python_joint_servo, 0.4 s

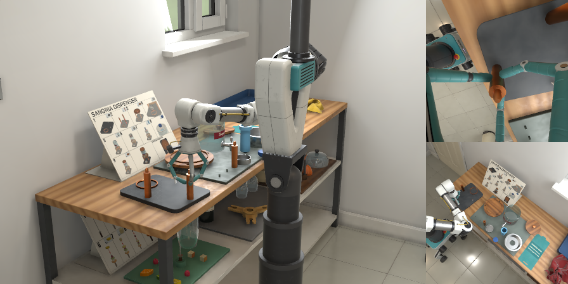R joints 39 41 -66 130 52 -103 130, 397 -112 53, 1 0 -100, 60 -80 0, 20, tips 0 -15 166, 17 2 166, -10 14 166. Torso joints 454. Base. Camera -539 1436 846, 45 -83 -32, -88 -48 -1
arm.servo_j([0.673, 0.708, -1.159, 2.270, 0.903, -1.791, 2.267])
arm.gripper.move(0.020)
arm.move_thumb(0.000, -0.015, 0.166)
arm.move_index(0.017, 0.002, 0.166)
arm.move_middle(-0.010, 0.014, 0.166)
torso.move(0.454)
base.move(0.000, 0.000, 0.000)

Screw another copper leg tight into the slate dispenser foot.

arm.servo_j([0.669, 0.706, -1.151, 2.270, 0.905, -1.796, 2.321])
arm.gripper.move(0.005)
arm.move_thumb(0.000, -0.003, 0.160)
arm.move_index(-0.005, 0.006, 0.156)
arm.move_middle(-0.003, -0.007, 0.156)
